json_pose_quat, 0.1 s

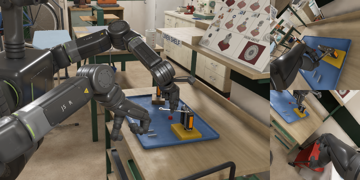R 425 -218 222, 0 0 -100, 82 57 0, 32, tips 16 15 109, 15 80 110, 6 43 74, -10 40 66, -22 39 59. L 559 192 132, 4 5 -100, -27 -96 -6, 6, tips 16 -34 125, 23 -56 125, 6 -54 124, -10 -43 56, -22 -42 51. Base. Camera 495 -926 638, -8 93 -36, 100 9 1
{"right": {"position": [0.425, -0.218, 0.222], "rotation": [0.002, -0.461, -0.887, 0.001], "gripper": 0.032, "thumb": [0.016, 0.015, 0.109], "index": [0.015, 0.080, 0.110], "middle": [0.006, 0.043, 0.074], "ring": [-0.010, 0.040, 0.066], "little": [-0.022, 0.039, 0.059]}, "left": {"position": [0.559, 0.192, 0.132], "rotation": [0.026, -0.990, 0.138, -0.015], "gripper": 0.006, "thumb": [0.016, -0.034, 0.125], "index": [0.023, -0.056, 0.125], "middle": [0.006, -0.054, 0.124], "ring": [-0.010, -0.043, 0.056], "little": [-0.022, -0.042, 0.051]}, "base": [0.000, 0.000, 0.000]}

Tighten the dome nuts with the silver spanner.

{"right": {"position": [0.425, -0.217, 0.222], "rotation": [0.001, -0.461, -0.887, 0.002], "middle": [0.007, 0.044, 0.074]}, "left": {"position": [0.560, 0.193, 0.132], "rotation": [0.032, -0.993, 0.112, -0.017], "gripper": 0.000, "thumb": [0.016, -0.056, 0.117], "index": [0.022, -0.049, 0.122], "middle": [0.006, -0.050, 0.122]}}
